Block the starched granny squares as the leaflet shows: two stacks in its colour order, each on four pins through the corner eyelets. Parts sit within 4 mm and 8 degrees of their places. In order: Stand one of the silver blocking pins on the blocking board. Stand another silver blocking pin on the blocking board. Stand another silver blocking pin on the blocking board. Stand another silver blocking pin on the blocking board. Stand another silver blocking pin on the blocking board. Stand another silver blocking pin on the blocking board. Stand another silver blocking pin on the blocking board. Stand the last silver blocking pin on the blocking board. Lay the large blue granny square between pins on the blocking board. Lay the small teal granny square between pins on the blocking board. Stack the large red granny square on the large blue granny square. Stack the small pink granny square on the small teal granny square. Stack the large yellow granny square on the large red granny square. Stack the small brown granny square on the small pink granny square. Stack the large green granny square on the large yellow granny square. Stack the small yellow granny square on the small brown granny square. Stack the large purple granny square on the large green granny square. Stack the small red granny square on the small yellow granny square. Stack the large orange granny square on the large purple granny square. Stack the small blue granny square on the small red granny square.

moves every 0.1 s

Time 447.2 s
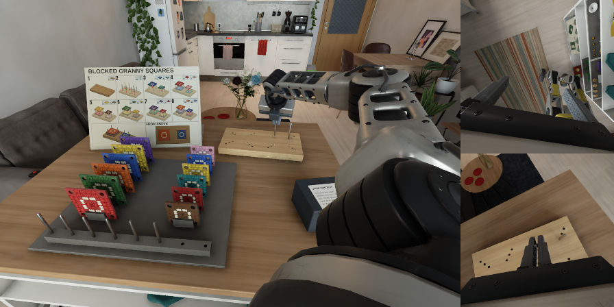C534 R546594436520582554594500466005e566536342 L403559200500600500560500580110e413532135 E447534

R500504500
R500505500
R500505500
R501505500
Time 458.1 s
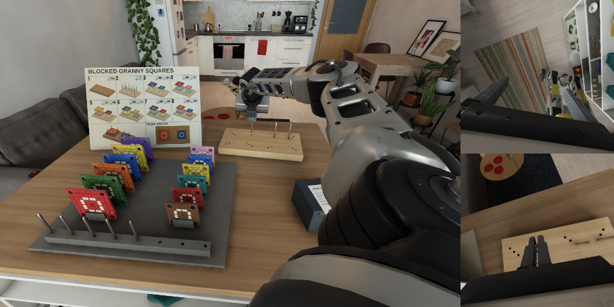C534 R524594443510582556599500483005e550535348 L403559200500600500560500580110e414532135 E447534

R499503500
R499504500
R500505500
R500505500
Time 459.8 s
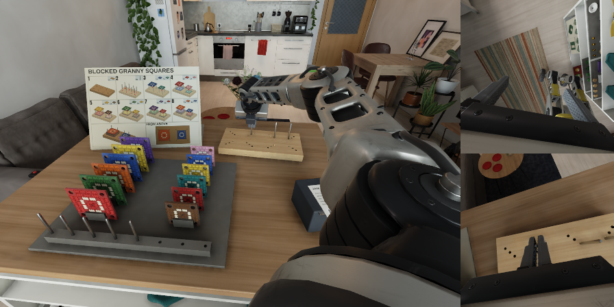C534 R524600443510582556599500483005e548537348 L403559200500600500560500580110e414532135 E447534

hold
hold
hold
hold
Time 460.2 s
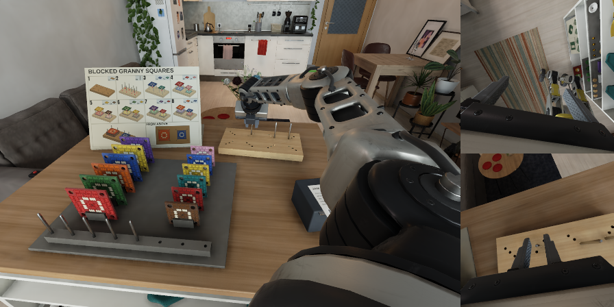C534 R524600443510582557599500483026e548537348 L403559200500600500560500580110e414532135 E447534

hold
R499493497
R498487491
R492482480
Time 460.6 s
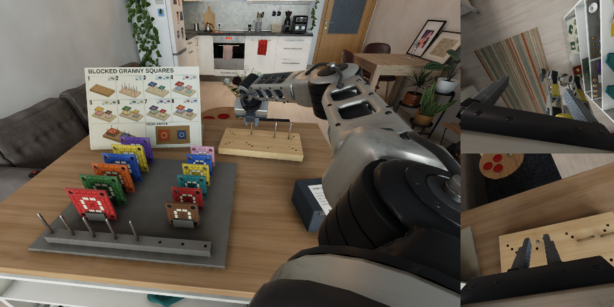C534 R523597440510582557599499483026e550536348 L403559200500600500560500580110e414532135 E447534

R486479469
R479484461
R475492456500499500500
R473497454
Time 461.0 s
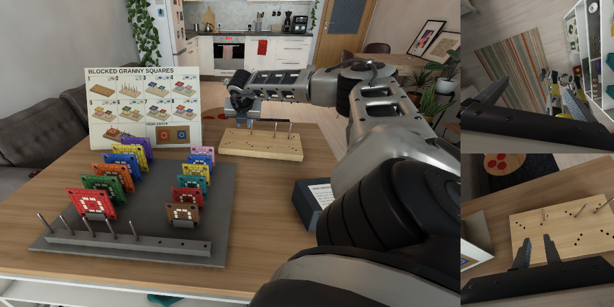C534 R513591422509582557599500484026e561534344 L403559200500600500560500580110e414532135 E447534

R473499454
R472500454499499500500
R472500454
R472500454499499500500
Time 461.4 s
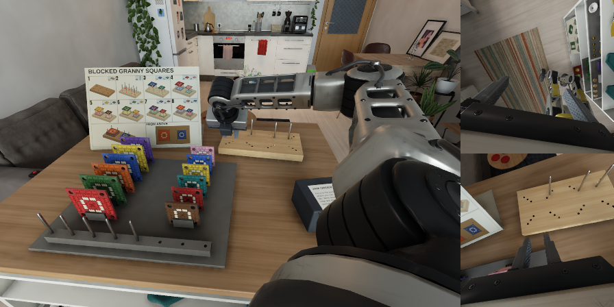C534 R503590405509582557599500485026e563534344 L403559200500600500560500580110e414532135 E447534

R472500453
R471500453500499500500
R472500454
R472500454499499500500
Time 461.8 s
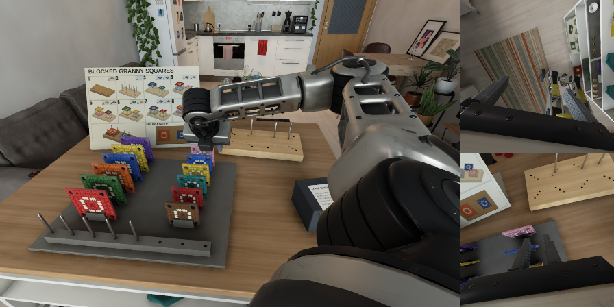C534 R491590385508581558599500486026e557533346 L403559200500600500560500580110e414532135 E447534

R472500454e473490507
R472500454499499500500e467487506
R472499454500498500500
R472499454
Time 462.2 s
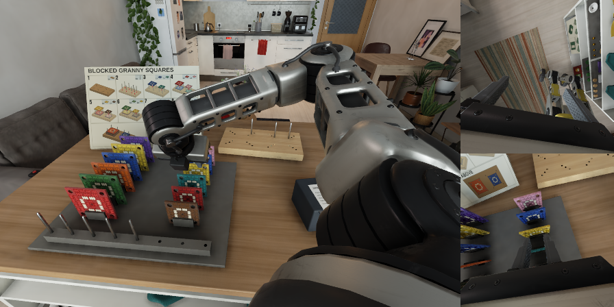C534 R477589362506581558599500489026e544528348 L403558200500600500560500580110e413532135 E447534

R472499454499499500500e456489501
R473500455499499500500e454489498
R473499455e452491495
R472499454500499500500e451494492
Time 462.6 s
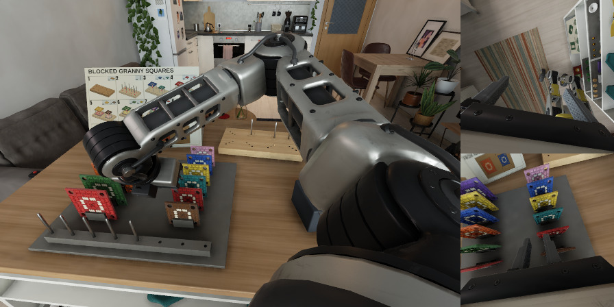C534 R465589342506582558599500490026e523524348 L403559200500600500560500580110e413532135 E447534

R472499455e451496488
R474499457499499500500e454498485
R476499460e458494482
R482500471e469493484
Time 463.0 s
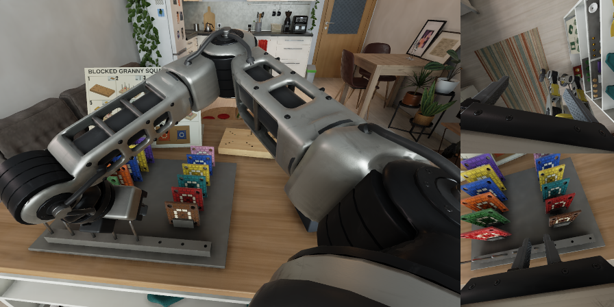C534 R454588324505582557600500491026e502522341 L403559200500600500560500580110e414532135 E447534

R489500482
R495500492
hold
R500500500
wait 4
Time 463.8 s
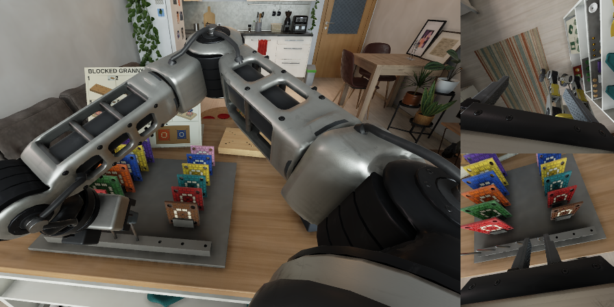C534 R452588320505582557600500491026e497521338 L403558200500600500560500580110e413532135 E447534

hold
R500506503
R500513505
R501521508
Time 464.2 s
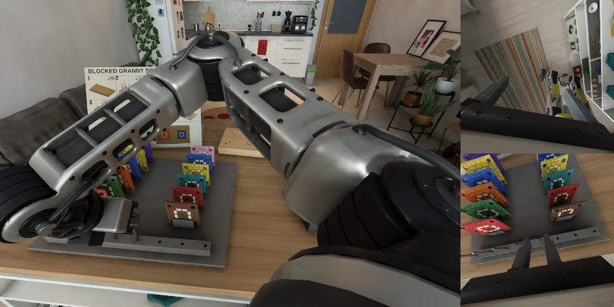C534 R452592322505582557600500491026e498523339 L403558200500600500560500580110e413532135 E447534

R501525509501500500500
R501522507
R500516504
R500508502
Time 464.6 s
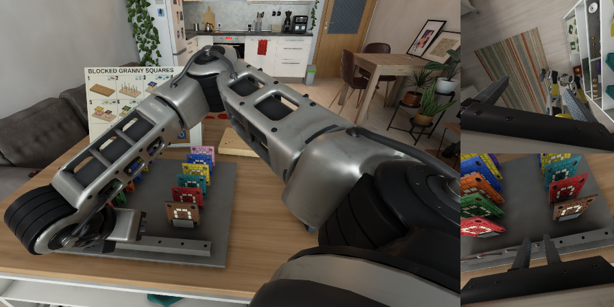C534 R452600325505582558600500491026e497528339 L403558200500600500560500580110e413532135 E447534

hold
R500500500
R500500500500500500474
hold
hold
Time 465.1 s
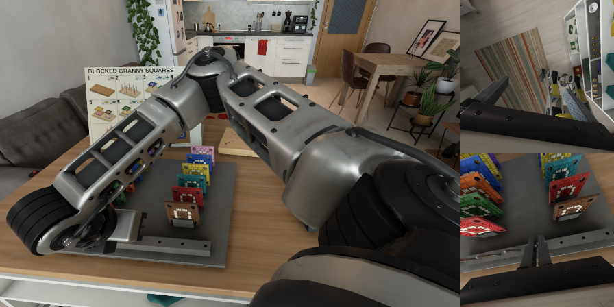C534 R452601325505582558600500491006e497528340 L403558200500600500560500580110e413532135 E447534

hold
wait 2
R500493500
R500484500
R500472500
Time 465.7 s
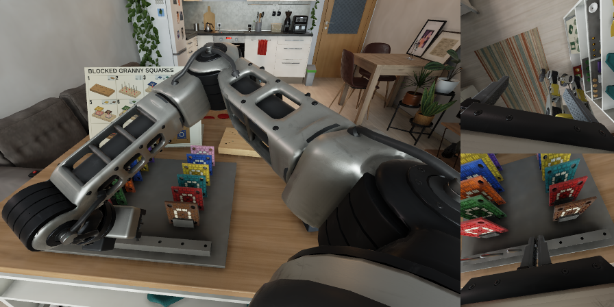C534 R452597325505582558600500491005e498526340 L403558200500600500560500580110e413532135 E447534

R500462501
R503459508
R507462517e523474503
R513472530e533475506
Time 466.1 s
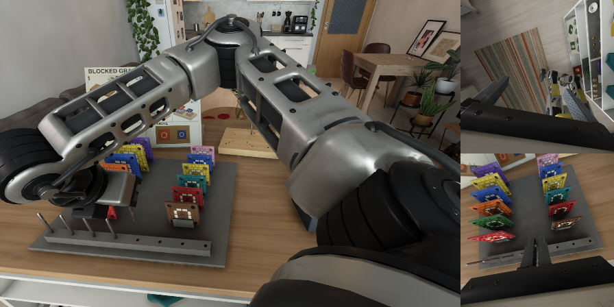C534 R454581328505582558600500491005e505517341 L403558200500600500560500580110e414532135 E447534

R518483541500499500500e541488510
R521492547
R521497549500499499500
R521499549
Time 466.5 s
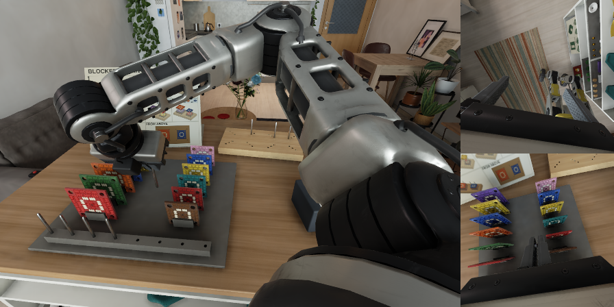C534 R461576345504582557600500492005e524515345 L403559200500600500560500580110e413532135 E447534

R521500548501499500500
R521500548
R521499548500498500500
R521499549
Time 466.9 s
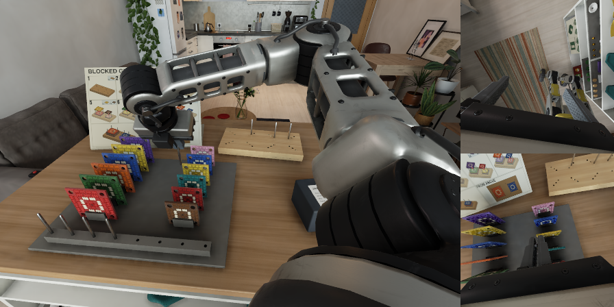C534 R471576369503582557600500495005e540521347 L403559200500600500560500580110e414532135 E447534

R521500549
R521500548501499500500
R521500548
R521500548500499500500
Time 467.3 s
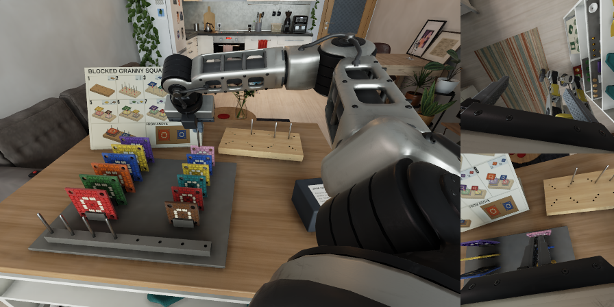C534 R481576391503582557600500496005e550525347 L403559200500600500560500580110e414532135 E447534

R521500548500499500500
R521499548501498500500
R521499549
R520500549e497499500
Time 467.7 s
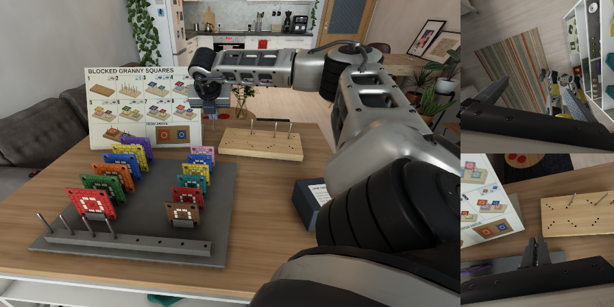C534 R490576412502582557600499498005e553528347 L403559200500600500560500580110e413532135 E447534

R520500548500499501500e491497502
R519500547
R519503546501499500500
R517510544
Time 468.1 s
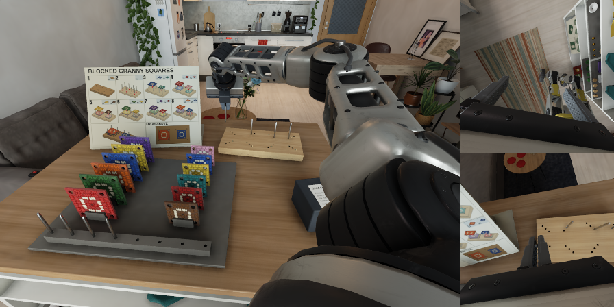C534 R500577433501582557600500499005e547528348 L403558200500600500560500580110e413532135 E447534

R515518539501499500500
R510528527
R505534515
R500529506
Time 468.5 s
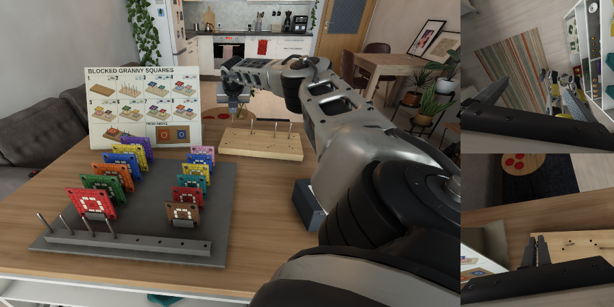C534 R505588446501582558600499500005e537534350 L403558200500600500560500580110e413532135 E447534

R498520501
R499510499
hold
hold
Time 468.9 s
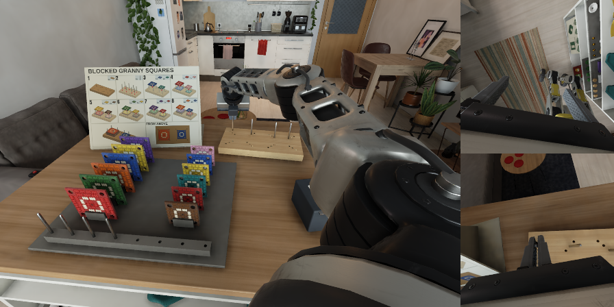C534 R505593446500581558600500500005e535537350 L403558200500600500560500580110e413532135 E447534

R499500500
hold
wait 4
R500501500
R500503500
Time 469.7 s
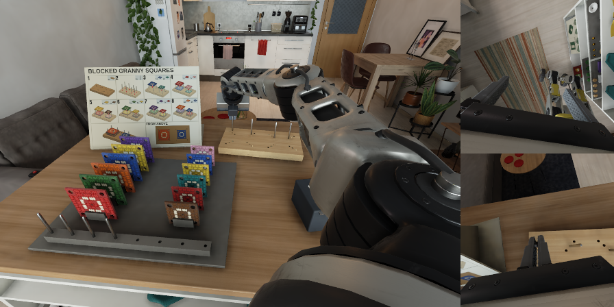C534 R505593446500581558600500500005e535537350 L403558200500600500560500580110e413532135 E447534

R500504500
R500504500
R500505500
R500506500
